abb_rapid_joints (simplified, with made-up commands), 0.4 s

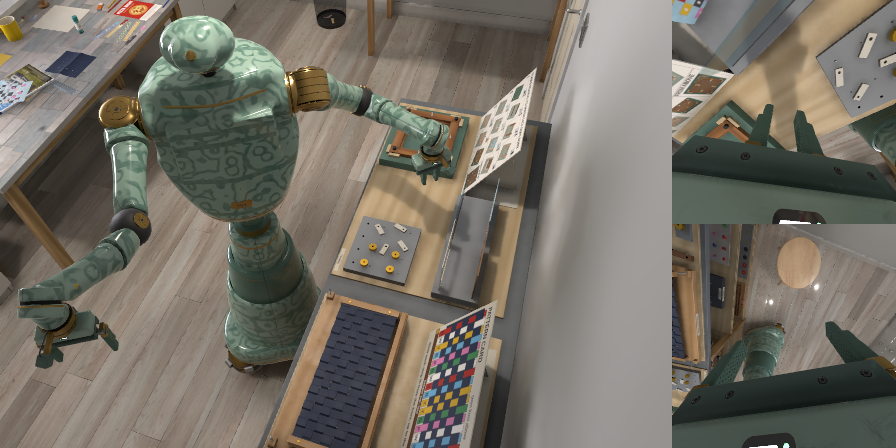R joints 75 -4 39 55 68 158 79, 575 -361 403, 0 1 -100, 0 -100 -1, 110. L joints -40 28 56 113 92 -131 26, 85 581 191, -10 5 -99, 15 -99 -7, 30. Torso joints 490. Base. Camera 1223 138 1510, -61 7 -79, 19 98 -6
T_ROB_R: MoveAbsJ [75.4,-4.2,39.1,55.1,67.7,158.1,79.3], v10, fine, tool0;
T_ROB_R: g_MoveTo 110.0;
T_ROB_L: MoveAbsJ [-40.2,28.2,55.9,113.4,92.1,-131.3,26.2], v10, fine, tool0;
T_ROB_L: g_MoveTo 30.2;
Set_torso [489.6];
Set_base [0.0,0.0,0.0];

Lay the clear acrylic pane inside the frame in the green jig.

T_ROB_R: MoveAbsJ [75.4,-4.1,39.0,55.1,67.9,158.1,79.4], v10, fine, tool0;
T_ROB_L: MoveAbsJ [-33.9,39.4,58.2,98.3,95.7,-134.2,-4.6], v200, fine, tool0;
T_ROB_L: g_MoveTo 26.5;
Set_base [0.1,0.0,0.0];
